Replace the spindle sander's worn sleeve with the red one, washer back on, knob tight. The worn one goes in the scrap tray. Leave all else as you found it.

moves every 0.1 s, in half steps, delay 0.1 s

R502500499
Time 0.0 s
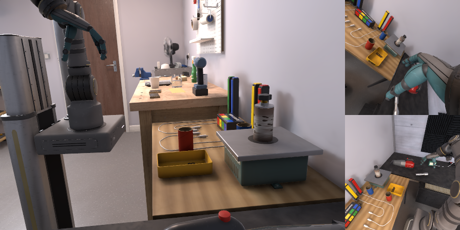C514 R447497407500600500600500497081t513490603i518589604m503590605e414460482

R502494499
R502480499e500482500
R502462499e500464500
R502446499e500448500
R502436499e500444500
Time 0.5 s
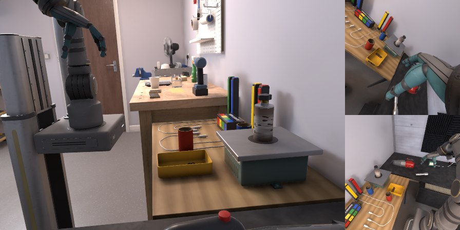C514 R447493407500600500600500497081t513490603i518589604m503590605e414455482

R502436499e500444500
R502442499e500444500
R503458501e501446502
hold
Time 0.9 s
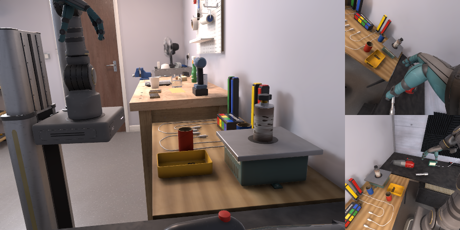C514 R447483407500600500600500497081t513490603i518589604m503590605e414446481

hold
R502498499
hold
hold
B501499500
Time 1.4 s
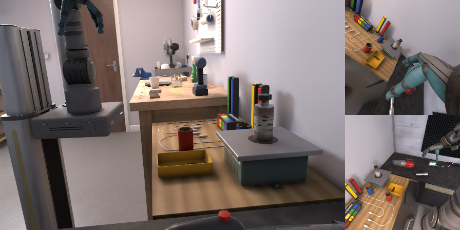C514 R447481407500600500600500497081t513490603i518589604m503590605e414444482

B505492500
B512480500
B519467499
B525457499
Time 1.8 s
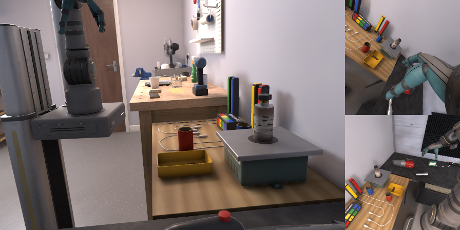C514 R451481400500600500600500497081t513490603i518589604m503590605e418444474

B529450499
B532447500
B533446500
B531448499
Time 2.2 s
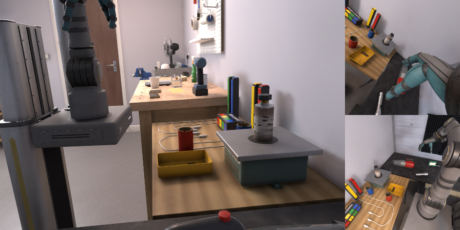C514 R463481378500600500600500497081t513490603i518589604m503590605e431444452

B527454499
B522463500
B515475500
B508487500
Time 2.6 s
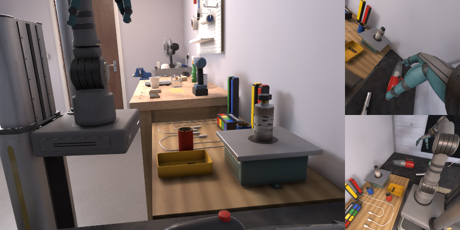C514 R473482360500600501600500497081t513490603i518589604m503590605e440444436

hold
hold
hold
hold
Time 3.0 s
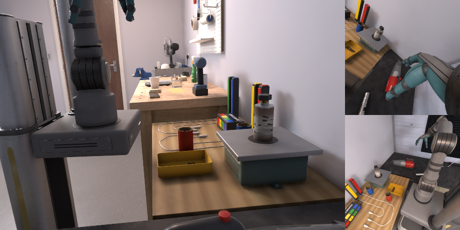C514 R473481360500600500600500497081t513490603i518589604m503590605e440444435

R530508496500506500500t500501500i500499500m500499500
R561516494500514500500t500506501i500494501m500493500
R599528494500524500500t500511501i500489501m500488500
R623536494500532500500t500515501i500486501m500488500
